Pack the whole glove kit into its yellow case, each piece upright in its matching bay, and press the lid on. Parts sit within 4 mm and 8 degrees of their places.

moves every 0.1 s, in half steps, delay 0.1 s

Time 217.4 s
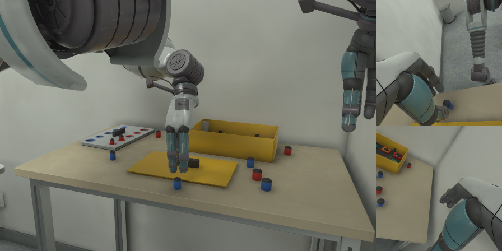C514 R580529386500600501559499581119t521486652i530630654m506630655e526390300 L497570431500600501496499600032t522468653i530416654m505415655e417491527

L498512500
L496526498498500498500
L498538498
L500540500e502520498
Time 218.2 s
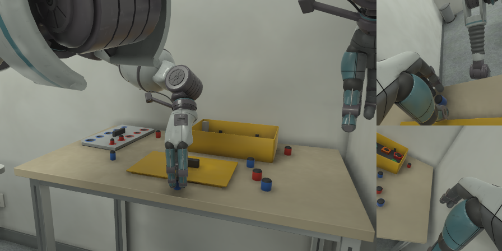C514 R580529386500600501559499581119t521486652i530630654m506630655e526390300 L496581431501600500496500600032t522468653i530416654m505415655e417497527

L500500500
hold
Lt500497500i500501500m500502500
Lt500494500i500504500m500506500
hold
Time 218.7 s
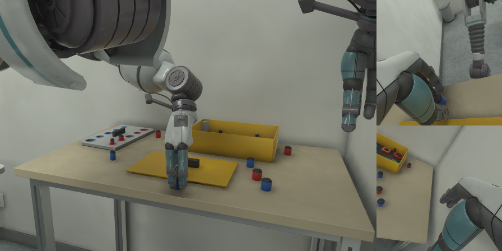C514 R580529386500600501559499581119t521486652i530630654m506630655e526390300 L496581431501600500496500600030t522467653i530417654m505416655e417497527

Lt500495500i500504500m500506500
Lt500496500i500504500m500506500
Lt500496500i500504500m500506500
Lt500496500i500504500m500506499
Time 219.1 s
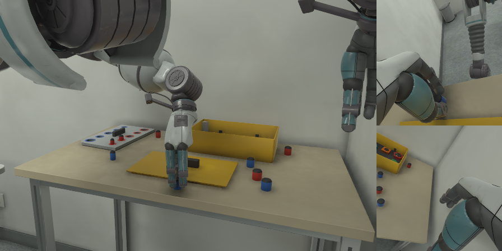C514 R580529386500600501559499581119t521486652i530630654m506630655e526390300 L496581431501600500496500600017t522460653i530422654m505424655e417497527

Lt499499500i500504500m500503499
Lt499501500i500505500m500500499
Lt500496499i500501500m501502500
Lt501490497i500503499m501503499
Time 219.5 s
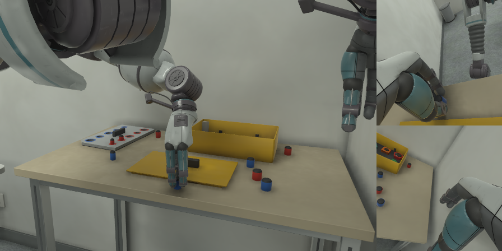C514 R580529386500600501559499581119t521486652i530630654m506630655e526390300 L496581431501600500496500600014t521461654i530426655m505426654e417497527

Lt501487497i500503498m500504499
L500498500t501489497i500505498
L500490500m500505498
L498478502
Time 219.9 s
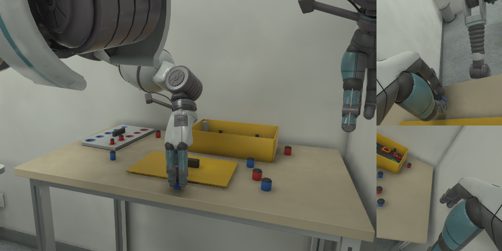C514 R580529386500600501559499581119t521486652i530630654m506630655e526390300 L496581431501600500496500600011t522457653i530425654m505426655e417497527

L493464508
L487454517e475468508
L471448538e449464512
L455450559500498500500e419468514
